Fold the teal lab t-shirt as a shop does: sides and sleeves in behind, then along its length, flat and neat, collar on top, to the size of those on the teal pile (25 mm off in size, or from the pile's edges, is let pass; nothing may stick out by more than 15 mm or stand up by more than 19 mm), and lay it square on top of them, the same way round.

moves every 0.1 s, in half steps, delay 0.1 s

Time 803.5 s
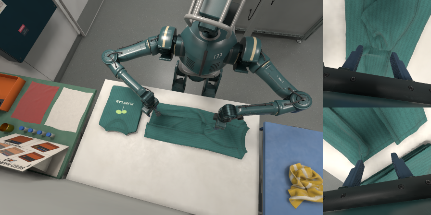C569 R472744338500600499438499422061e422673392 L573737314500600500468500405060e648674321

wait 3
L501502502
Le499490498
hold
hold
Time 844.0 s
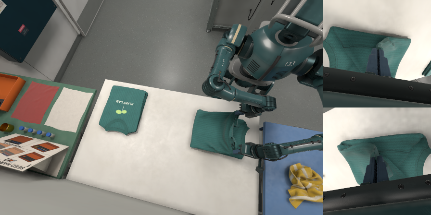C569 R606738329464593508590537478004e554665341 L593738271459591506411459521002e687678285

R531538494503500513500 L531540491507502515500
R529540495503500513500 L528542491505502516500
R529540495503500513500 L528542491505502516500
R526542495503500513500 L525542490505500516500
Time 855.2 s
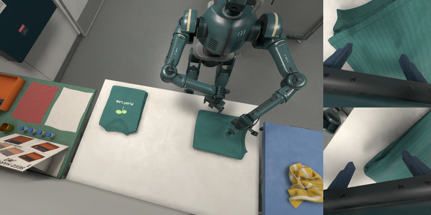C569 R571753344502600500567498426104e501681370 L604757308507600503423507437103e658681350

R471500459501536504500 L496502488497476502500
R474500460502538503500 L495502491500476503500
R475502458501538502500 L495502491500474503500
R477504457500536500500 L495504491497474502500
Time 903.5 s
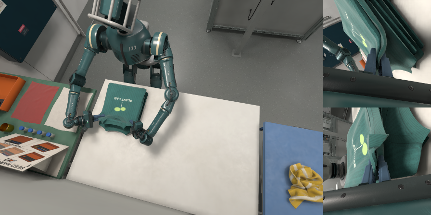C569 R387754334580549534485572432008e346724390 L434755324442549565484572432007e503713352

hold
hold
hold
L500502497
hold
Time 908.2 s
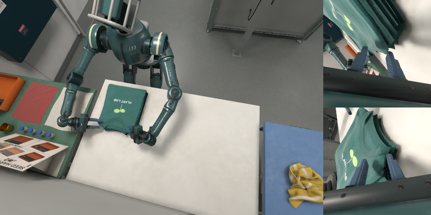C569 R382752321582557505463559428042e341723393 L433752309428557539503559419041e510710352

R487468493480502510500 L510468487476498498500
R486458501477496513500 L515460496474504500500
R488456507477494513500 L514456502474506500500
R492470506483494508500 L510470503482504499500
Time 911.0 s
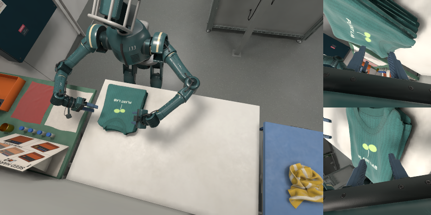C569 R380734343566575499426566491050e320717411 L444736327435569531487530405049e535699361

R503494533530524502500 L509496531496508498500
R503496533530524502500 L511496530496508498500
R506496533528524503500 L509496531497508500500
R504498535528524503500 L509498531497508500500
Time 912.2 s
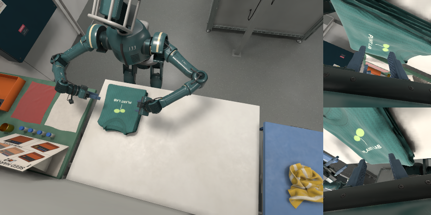C569 R383732365566575503444547568050e311713425 L449735347439573532478523405049e546697370

R505500532523528500500 L506502531497502500500
R503500530523528500500 L508502529497500500500
R505502532523528500500 L509502531497500500500
R506502531523528500500 L508502529497500500500
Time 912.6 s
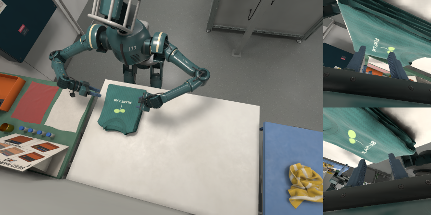C569 R384733371566575501458536583050e309712430 L451735352439573531477521405049e549697373

R506502531522528498500 L508504529497500500500
R505502529520526500500 L509504528497500500500
R505504529520526500500 L508504529497500500500
R507504528520526500500 L507504528497500500500
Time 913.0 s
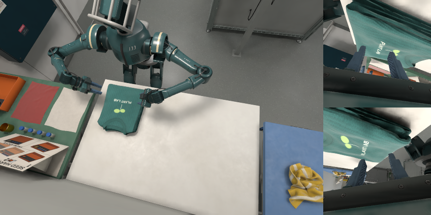C569 R385733378566575499479520596050e307709437 L453736359439574529478519404049e553697378

R504504528520524500500 L505504526497502500500
R504502525518524501500 L507504525497502500500
R504504525518524501500 L507504525497500500500
R504504525517522499500 L506504523
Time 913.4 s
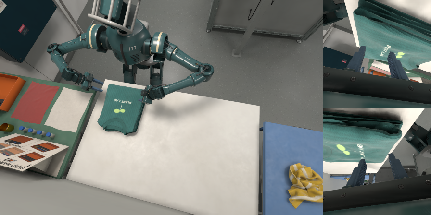C569 R386734383566575497497507600050e305707443 L454737365440575527477517404049e556697381

R504506525517522499500 L506504523497500500500
R506506523517520499500 L504504522
R506506521516520500500 L506504521
R505504519516518500500 L505506519498500501500
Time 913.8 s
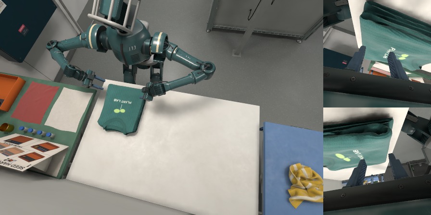C569 R388735388565576496512495599050e305705447 L455738370440575526477515404049e558697384

R504504518514518499500 L505506519497500500500
R504504518512516499500 L504504518
R501504512507510499500 L503502510
hold
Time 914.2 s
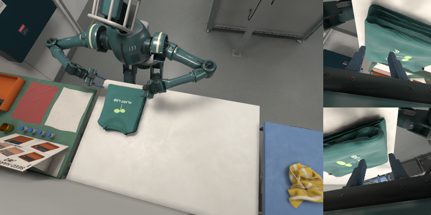C569 R388736391565576495523487596050e304704450 L456739373440576525477514404049e559697386

hold
hold
R504508502503498510494 L498508507497502490494
R508516504506496521500 L497518515497504480500
R509522505509494528494 L493524521497506470494
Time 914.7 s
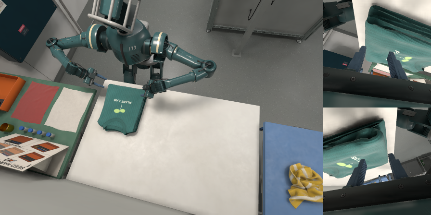C569 R388737392563577496523486596044e304704449 L456739373442578525477514404044e559697385

R511524507512494531500 L494526522496506465500
R512526509511494534494 L496528524496504465494e450484440
R511526507511494534500 L496528524494504467500e446482443
R509524505509496531494 L494524522494506469494e445478446
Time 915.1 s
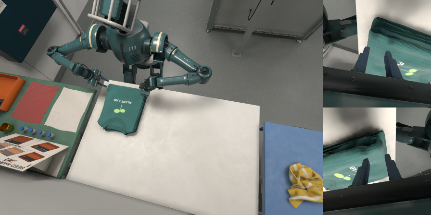C569 R391742393545589505523484596032e307708434 L455745378462589524477517404032e550696374

R507522505507496525500e522500440 L496522518496504475500e446460456
R504526505504498515494e513496467 L497524510498502484494e464466470
R501530502 L500526503e483488488
R501536502500500500496 L501530502502500499496
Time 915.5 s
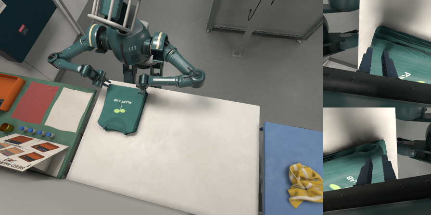C569 R392747394528596510523483596020e311708422 L454750381480595522477517404020e540689365

R500532500 L500528500500500500500
R500532500 L500526500
R499528498 L500524500
R500526500 L500520500
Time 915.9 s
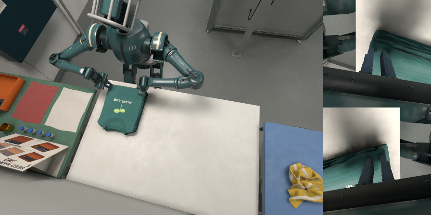C569 R392755394528596511523483596016e311712424 L454756382480596522477517404016e539692364

R500522500 L500518500
R500518500 L500516500
R500514500501500502500 L502518499
R500514500
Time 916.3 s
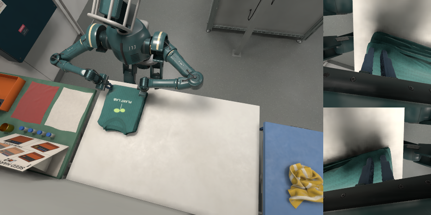C569 R392758394528596510523484596016e312713424 L454758382480596521477516404015e539693364

hold
hold
hold
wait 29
R500494500 L500500500
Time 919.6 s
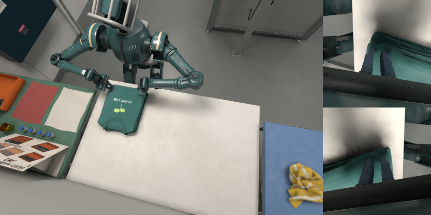C569 R392758394528596510523484596016e312713424 L454758382480596521477516404015e539693364

R500474500 L500482500
R501456502 L500462500
R501442502500500497514 L501446502501500502514
R500444500498500491500 L502448499501498512500
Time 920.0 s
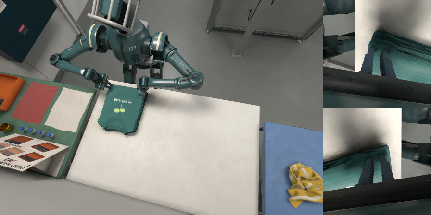C569 R392753394527596511523483596016e312711423 L454754381480596522477517404016e539691365

R498452497494502482500 L502454493503496520500
R495462497490504475500 L505464486504496528500
R488470494488506469500 L506470478503496530500
R485480491489506470500 L506480472503496530500
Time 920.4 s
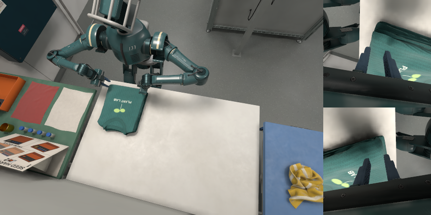C569 R392742394538592506523484596030e309707429 L454744380468592523477516404029e547690371

R484488490490504475500 L506488472503496526500
R491496492495502484500 L505496481502498516500
hold
hold
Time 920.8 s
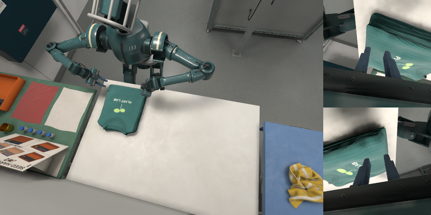C569 R389739392554584499523486596030e305705443 L456741375451584524477514404029e555693381

R500500500
hold
hold
L500502503
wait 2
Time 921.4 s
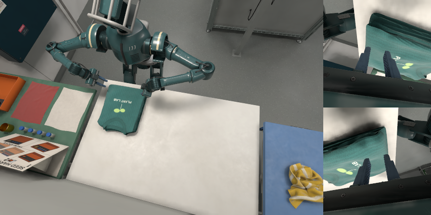C569 R389739392554584499523486596030e305705443 L456741375451584524477514404029e555693381

hold
R501512482497500510510 L490510485494500492510
R500522462496500521500 L483518468486500483500
R498530446494498528500 L476526453481502479500
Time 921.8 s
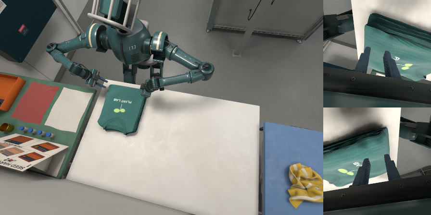C569 R389741390550586498523488597037e306706441 L454743373455586521477512403034e554693379

R498532443493498531500 L475526451480502478500e443478443
R499530447493498531500 L474524454480502478500
R499528453493498526500 L479522460481500479500
R498528471495500516500e514502469 L489528476490500487500
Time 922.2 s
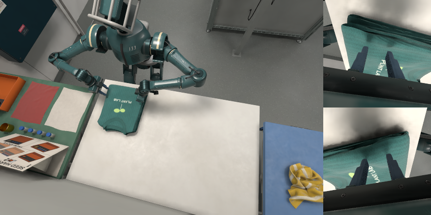C569 R389747378531595495523497597040e311710424 L449748364470595510477502403039e542689367

R500534490 L495532491496500495500
R500534500 L500534500
R501532502 L501532502
R500528500 L500528500
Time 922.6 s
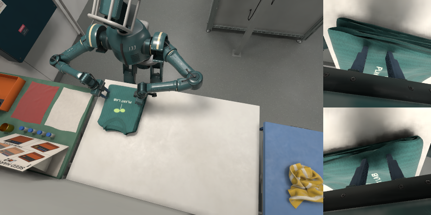C569 R388754376527596494524500597040e313712421 L448755362473596507477500403039e537691363

R500524500 L500524500
R498520501 L500520500
R498518501 L500516500
R500516500 L500516500
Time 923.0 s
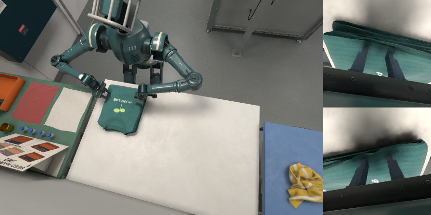C569 R388758376527596493524500597040e313713421 L448758362473596506477500403039e537692363

L500516500
R500510500
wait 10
R500498500 L501502502
R500484500 L501488502
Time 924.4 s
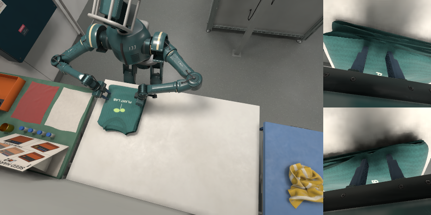C569 R388758376527596493524500597040e313714422 L448759362473596506477500403039e537693363

R500470500499498498500 L500476500501500502500
R500460500499498496540 L500464500501500504540
R498458497498500491540 L502456496502500509540
R494458492497500487540 L504456492503500513540
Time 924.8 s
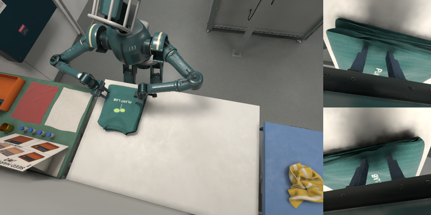C569 R388753376528596493523500597045e312712422 L448754362472596507477500403045e538691364

R489458489496500485540 L506458485502500516540
R487460487496500485537 L506462482502500516537
R486466485496500485500 L508468481504500515500
R487474487497500487500 L506474482504500512500
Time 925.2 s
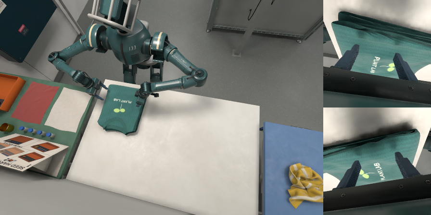C569 R386744374537592491523500597081e310709426 L449745359462592509477500403081e544690369

R491486492 L504484489
hold
hold
hold
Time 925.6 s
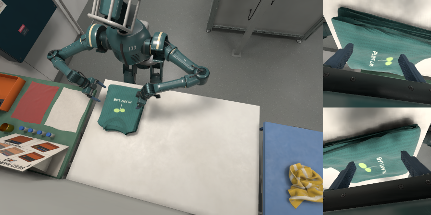C569 R385741372543590490523500597100e309708428 L450741357457590510477500403100e547691371

hold
R505482493501500504508 L492484496499500496508
R513464487503500510500 L484464492497500490500
R518450481503500513500 L477450490496500485500e459456471
R520444477504500515500e528466432 L474444490496500485500e451452470
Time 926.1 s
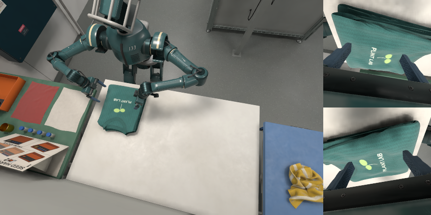C569 R386736370538592491523500597108e311707423 L448736355462592509477500403108e544688368

R522438476504500518500 L472438487496500482500
R523436474505500519500 L472436487496500482500
R523436474505500519500 L469434486496500482500
R523434474504500518500e543424448 L469432486496500482500
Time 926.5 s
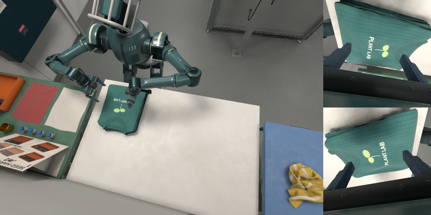C569 R391722364526596494523500597108e318699409 L442723353473596507477500403108e532678362

R522438476504500518500e539408465 L470436488495500484500
R518442478502500516500e539410475 L474440490495500484500
R517446479503500513500e538422480 L476446488496500485500
R515456483501500512500e535438486 L480458490497500487500
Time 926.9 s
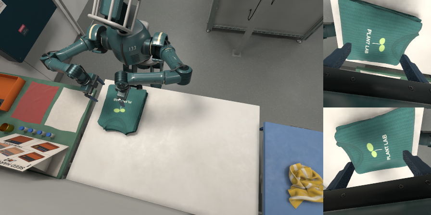C569 R395709359514599497523500597108e327682400 L436709350486599504477500403108e519668359

R510476490501500507500e522464493 L488476494
hold
R499500498
hold
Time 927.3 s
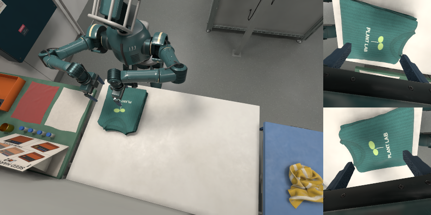C569 R397705358510599497523500597108e332673398 L434705349490599503477500403108e513664359

hold
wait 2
L500500497
hold
hold
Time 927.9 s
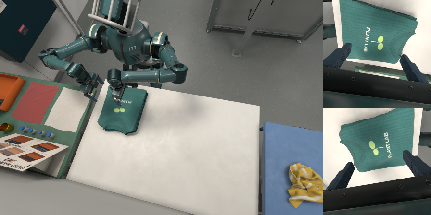C569 R396705357510599497523500597108e331673398 L434705349490599503477500403108e513664359

hold
hold
hold
hold
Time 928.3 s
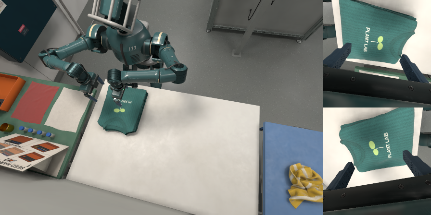C569 R396705357510599497523500597108e331673398 L434705349490599503477500403108e513664359

hold
hold
hold
hold
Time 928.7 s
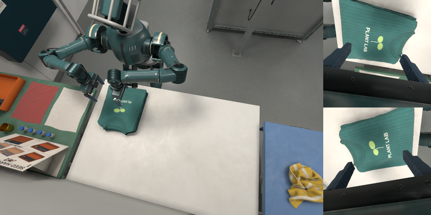C569 R396705357510599497523500597108e331673398 L434705349490599503477500403108e513664359

done
